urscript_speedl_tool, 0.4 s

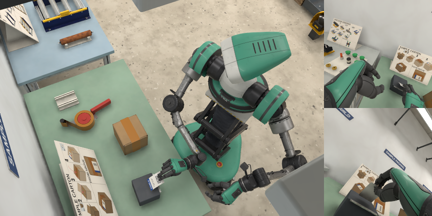R 63 1440 472, -83 44 -36, -40 -90 -17, 0, tips 16 45 122, 23 57 125, 7 57 124, -10 41 59, -21 40 53. L 263 1285 372, -69 64 35, 47 1 88, 9, tips 15 -29 125, 15 -64 125, 6 -43 74, -10 -40 66, -21 -39 60. Base. Camera 1577, 4 86 51, 100 -5 0

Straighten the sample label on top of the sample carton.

speedl(in_tool([-0.049, 0.076, 0.044, 0.36, 0.72, 0.01]), a=5) # right
rq_move(254) # right
set_thumb([-0.001, 0.003, -0.001]) # right
set_index([0.000, 0.000, 0.000]) # right
set_middle([0.000, 0.000, 0.000]) # right
set_ring([0.000, 0.001, -0.003]) # right
set_little([-0.001, 0.002, -0.003]) # right
speedl(in_tool([0.000, 0.000, 0.000, 0.00, 0.00, 0.00]), a=5) # left
rq_move(231) # left
set_thumb([0.000, 0.000, 0.000]) # left
set_index([0.000, 0.000, 0.000]) # left
set_middle([0.000, 0.000, 0.000]) # left
set_ring([0.000, 0.000, 0.000]) # left
set_little([0.000, 0.000, 0.000]) # left
set_base([0.000, 0.000, 0.000])
